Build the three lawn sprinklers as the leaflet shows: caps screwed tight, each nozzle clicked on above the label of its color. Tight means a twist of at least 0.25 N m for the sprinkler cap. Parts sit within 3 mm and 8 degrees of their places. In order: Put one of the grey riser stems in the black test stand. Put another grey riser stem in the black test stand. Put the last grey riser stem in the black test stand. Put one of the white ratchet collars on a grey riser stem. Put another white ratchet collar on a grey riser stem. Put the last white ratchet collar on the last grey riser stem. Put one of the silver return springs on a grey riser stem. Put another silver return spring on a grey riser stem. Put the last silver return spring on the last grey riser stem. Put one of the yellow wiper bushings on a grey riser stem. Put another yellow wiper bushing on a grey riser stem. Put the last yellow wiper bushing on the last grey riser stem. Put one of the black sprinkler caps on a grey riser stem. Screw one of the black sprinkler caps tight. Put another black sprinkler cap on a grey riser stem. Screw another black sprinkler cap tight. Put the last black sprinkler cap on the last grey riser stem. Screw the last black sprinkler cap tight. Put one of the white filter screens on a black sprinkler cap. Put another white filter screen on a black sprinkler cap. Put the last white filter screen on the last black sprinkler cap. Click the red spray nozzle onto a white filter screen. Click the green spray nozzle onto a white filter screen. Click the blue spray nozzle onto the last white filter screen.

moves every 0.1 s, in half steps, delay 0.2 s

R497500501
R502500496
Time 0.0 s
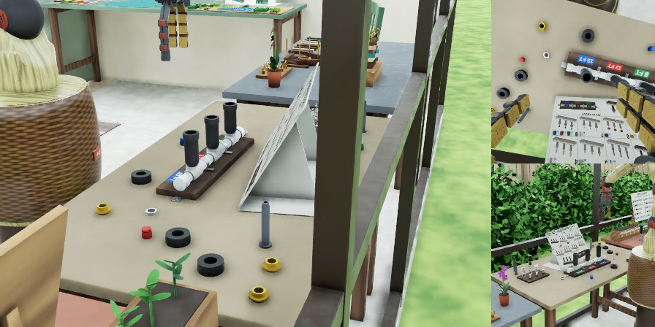C523 R457572583499600500509500600132e376452625

R507498488500500500460
R518506473500502500460
R529522458500504500460
R539538445500504500460
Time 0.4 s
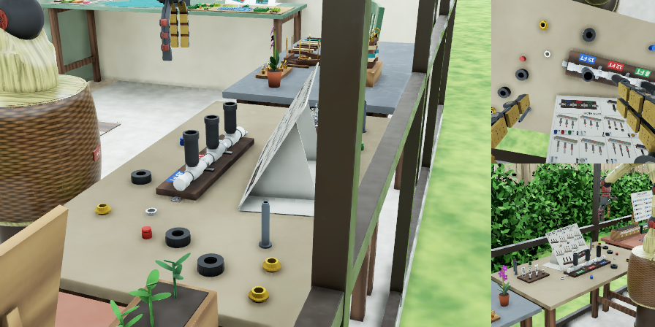C523 R460573579499600500510500599128e379453624

R548548434500506500460
R552552429498506499460
R553554427499506497460
R552554429499508497460
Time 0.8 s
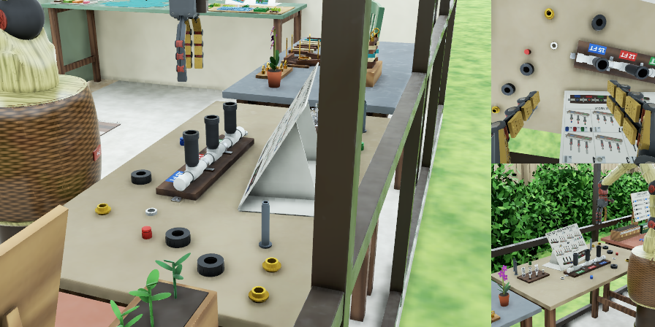C523 R469582567498600501514499599099e393460613

R552556429499510497460
R552556429498508499460
R552556429496508498462
R552558429497508497500
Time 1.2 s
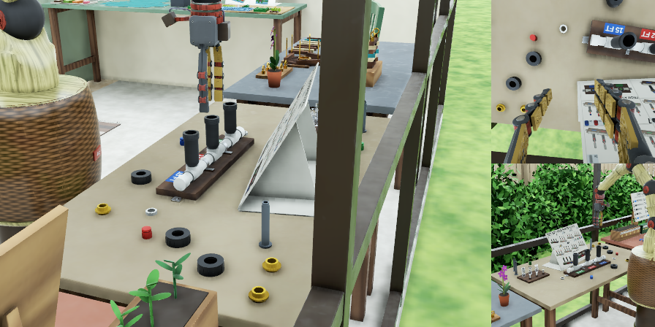C523 R481593551498600502520499598062e407471601

R553558431499510497500
R551556431498510499500
R551558431496508498500
R553558431497508497500
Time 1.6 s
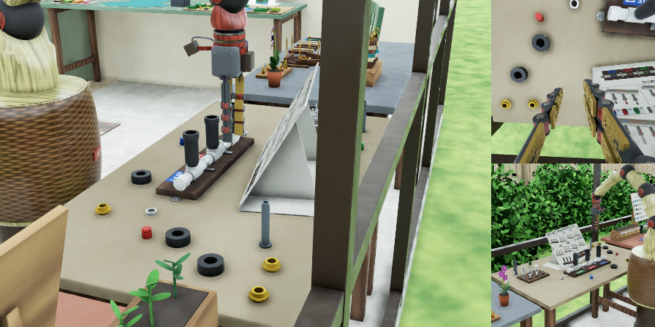C523 R492606536498600502527499596033e420486589

R552558433499508497500
R546554439499508497500
R536548450497506497500
R526536465496506498500
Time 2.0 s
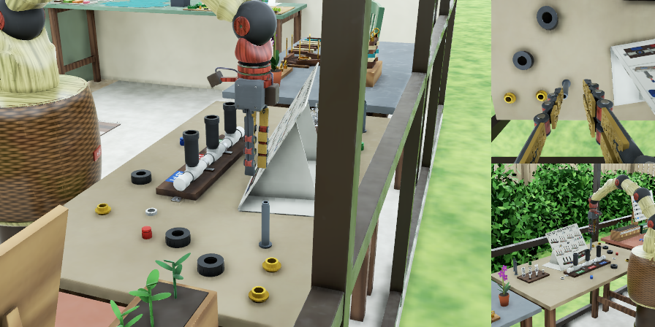C523 R504620520498600502533499594033e429505578

R518526479496506498500
R511514489
R503504497
hold
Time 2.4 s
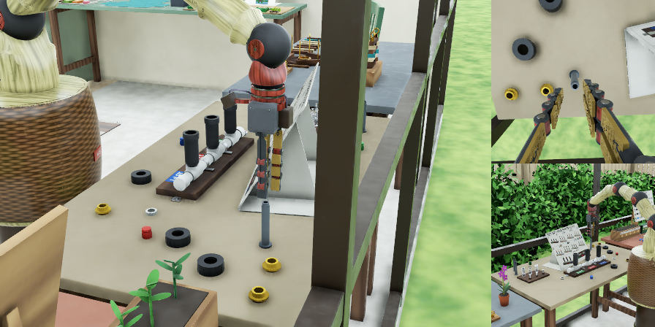C523 R508625515498600501536500593033e433514575

hold
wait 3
R497498503
hold
R498500504
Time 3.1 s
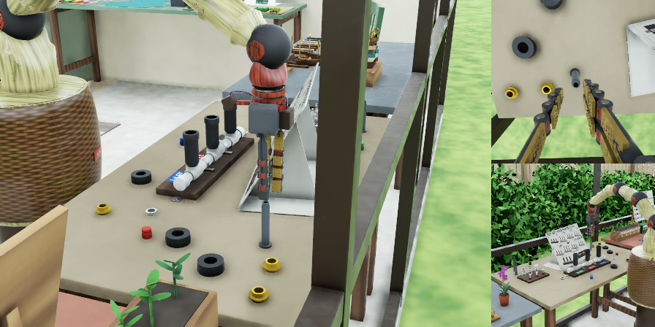C523 R508625515499600500536500593033e433514575

hold
hold
R496500505
R494504508
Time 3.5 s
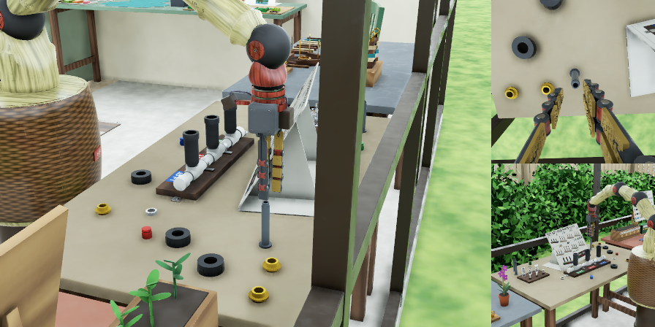C523 R508625516499600500536500593033e433514575

R493510510
R494516508
R496524505
R498530504
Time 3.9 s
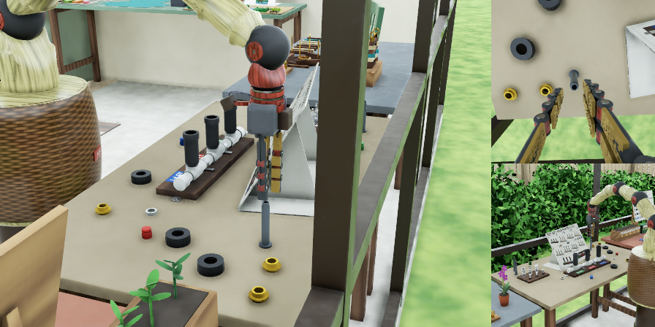C523 R507626517499600500536500593033e433513575

R498532504
R497530503
R497524503
R499516502
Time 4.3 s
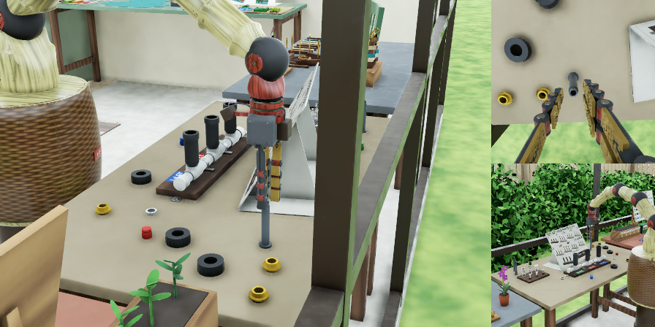C523 R507632517499600501536500593033e434517575

R499508502
hold
hold
R497498501500500500477
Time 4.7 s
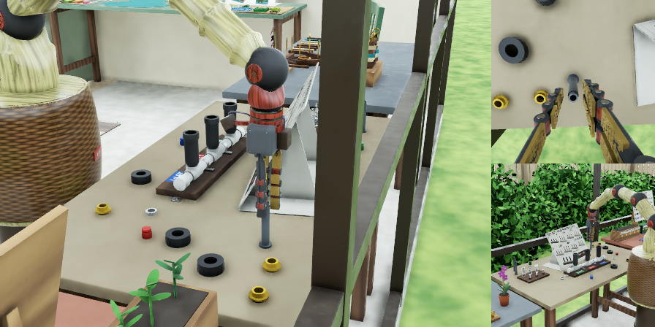C523 R507636517499600501536500593033e434518574

hold
hold
R498500504
hold
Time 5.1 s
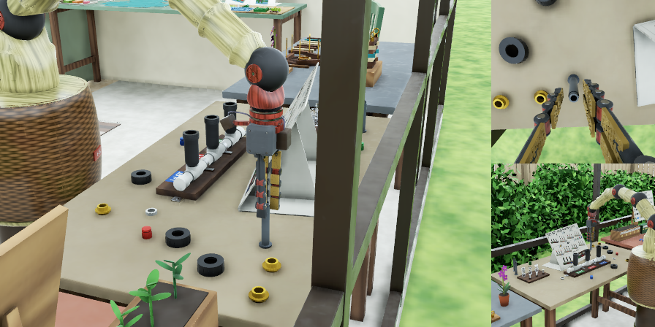C523 R507635517499600501536500593033e434518574

hold
hold
hold
hold
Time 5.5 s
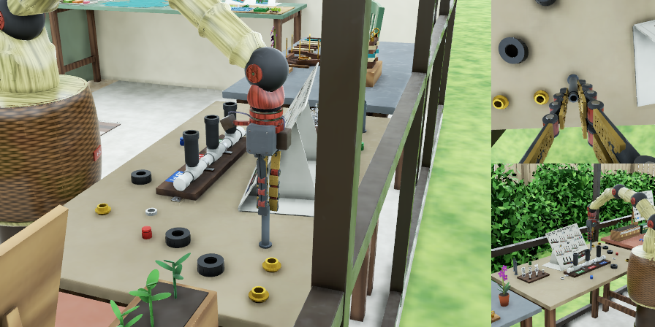C523 R507635517499600501536500593015e434518574

R499500502500500500495
R499500502500500500504
hold
hold
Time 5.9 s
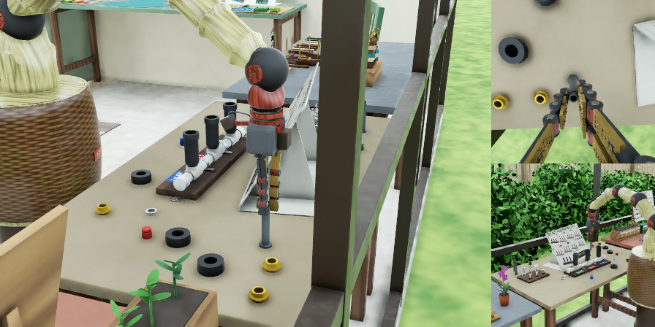C523 R507635517499600501536500593015e434518574

hold
hold
hold
R495488507
R489474515
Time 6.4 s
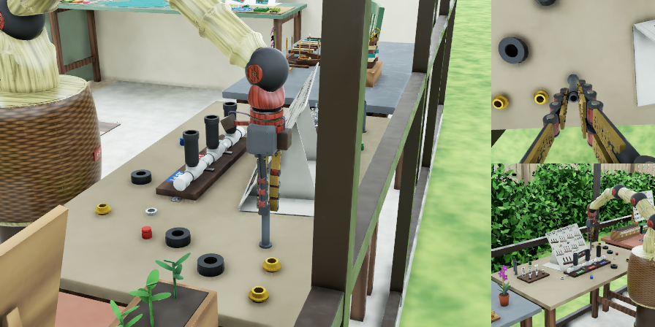C523 R507635517499600501536500593015e434518574

R482460532
R472456549
R462450564
R455444574
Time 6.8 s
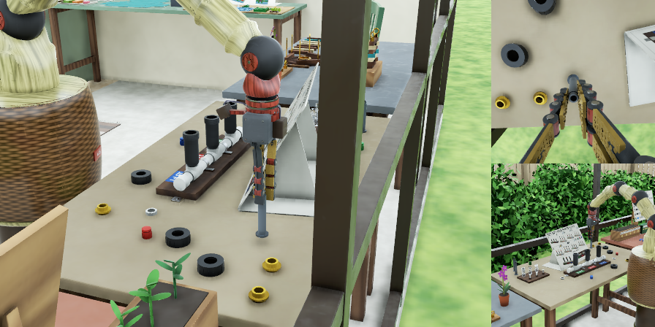C523 R504628523499600500536500593015e431508579

R453442580
R454444583
R454446583
R452446582
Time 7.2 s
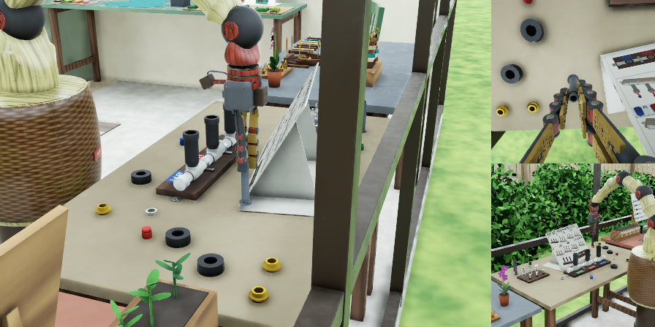C523 R493615542500600500536500593015e422489590

R451448584
R451450584
R453452584
R452452586
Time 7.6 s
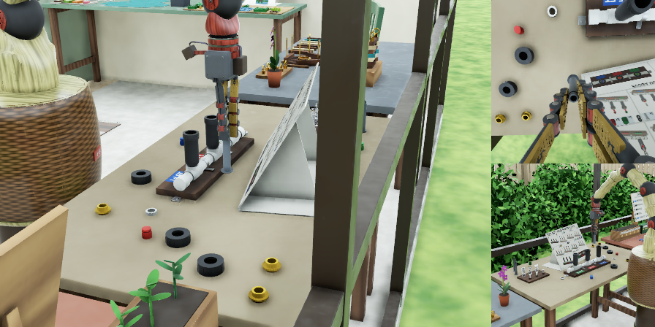C523 R483604559500600500536501593015e412475602

R450454587
R450456585
R450462587
R450470587
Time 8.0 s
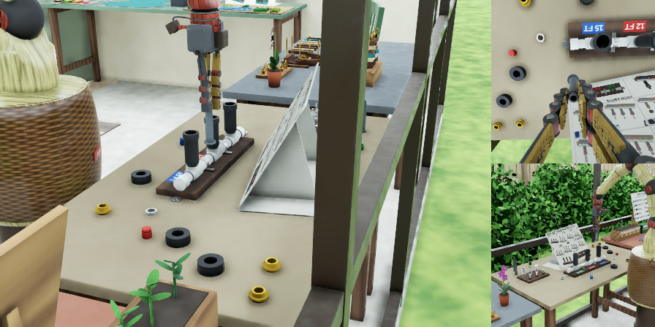C523 R473594578500600500536501593015e399464614

R456484577
R465500561
R477514538
R488520517
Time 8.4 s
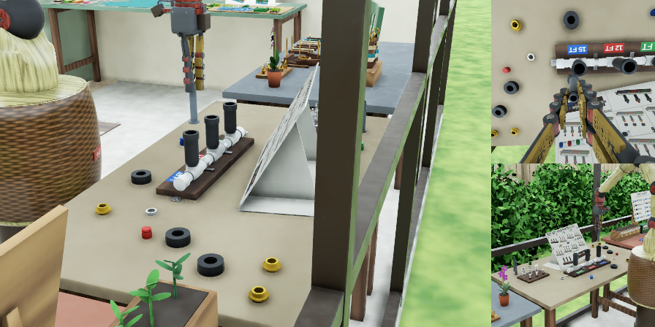C523 R465591592499600500536501593015e389458623

R495514507
hold
hold
hold
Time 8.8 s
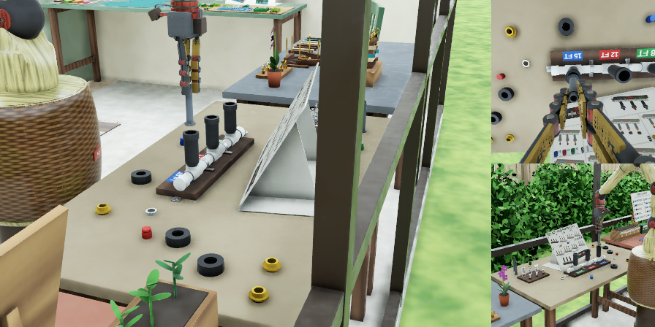C523 R464594594499600500536500593015e389458623

hold
hold
R498502499
R499504497
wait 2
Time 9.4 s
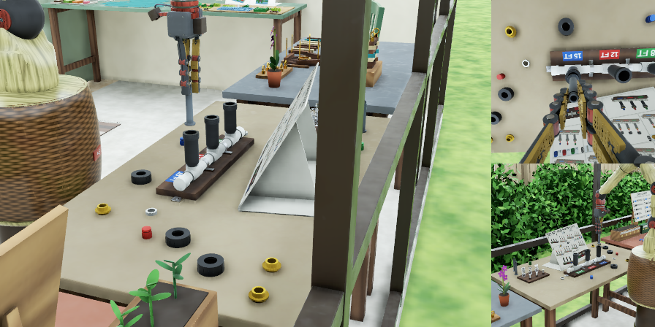C523 R464594594499600500536500593015e389459623

hold
R497514501
R498526504
R498526504
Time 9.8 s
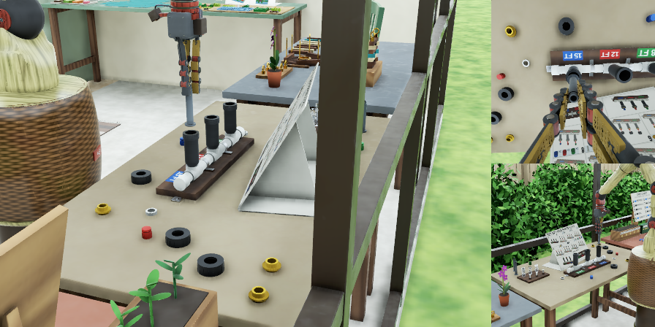C523 R464596594499600500536500593015e390459623

R497516501
R498510499
R498512499
R498518499
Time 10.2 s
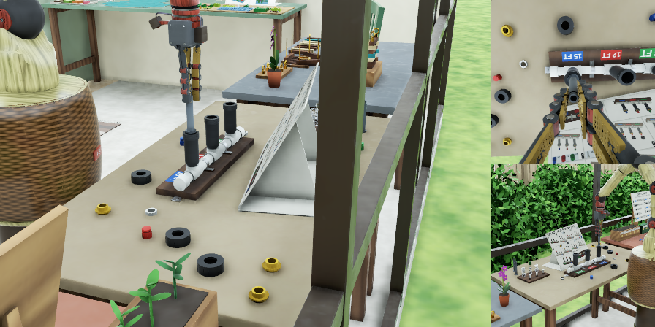C523 R464599594499600500536500593015e392460622

R497524501
R497532501
R497540501
R498546499
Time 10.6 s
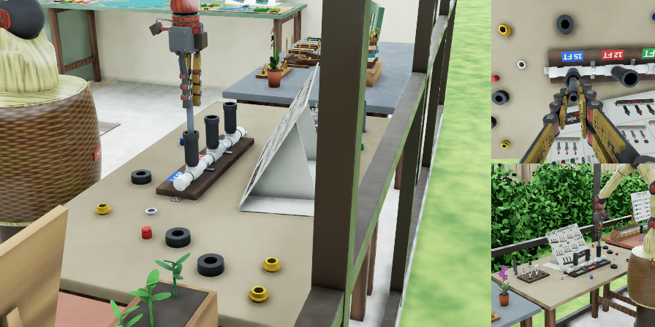C523 R464605594498600501536500593015e395462621

R498544499
R497542501499500497500
R497538501
R497528501
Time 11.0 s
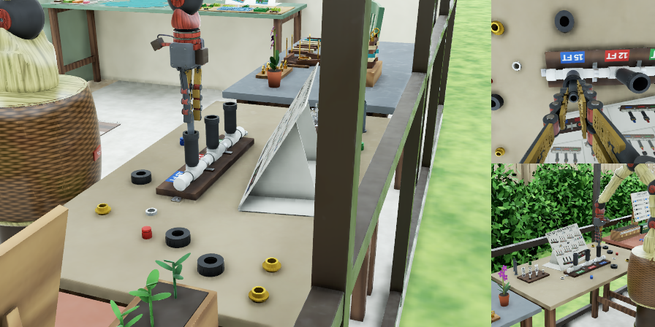C523 R464613594499600500536500593015e400466619

R498520499
R497512501
hold
R497504501
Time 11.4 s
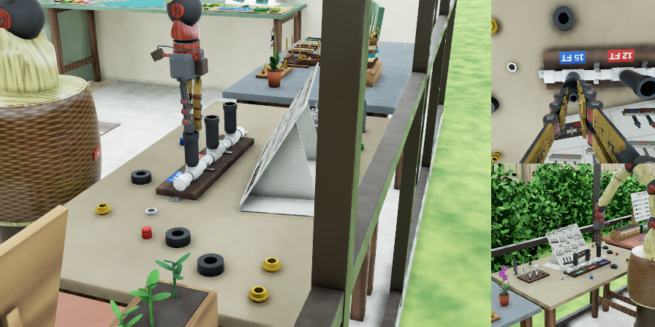C523 R464618594499600500536500593015e403468618

hold
R497504501502500501515
hold
hold
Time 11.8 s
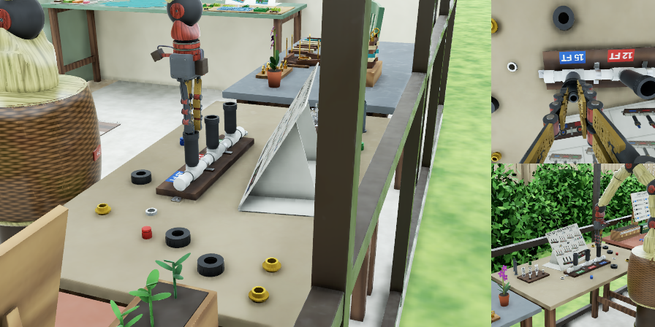C523 R464618594499600500536500593015e403468618

hold
hold
hold
R498498499
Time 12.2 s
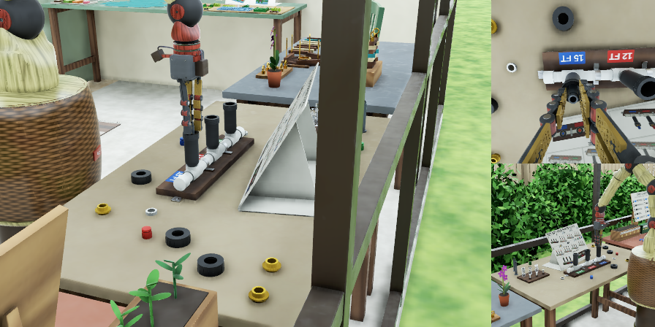C523 R464618594499600501536500593030e403468618

R498492499
R498484499
R497470501
R497458501
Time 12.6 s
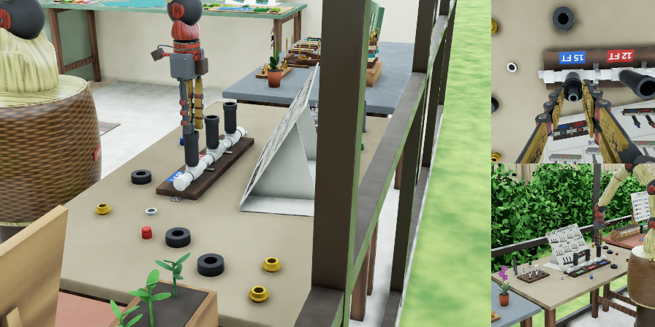C523 R464616594499600501536500593030e402467618

R498452499
R498452499
R497464501
R500476500
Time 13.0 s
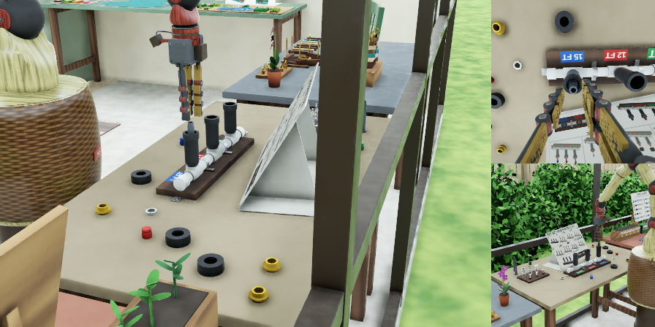C523 R464606594499600501536500593030e396463621

R500490500
hold
hold
R497500501
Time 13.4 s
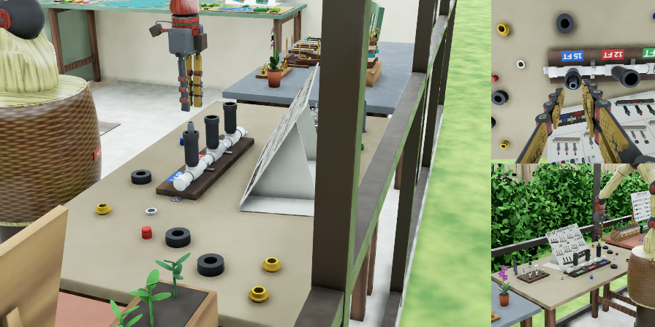C523 R464603594499600501536500593030e394462621

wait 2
B501503500
B503510500
B506521500
B509532500
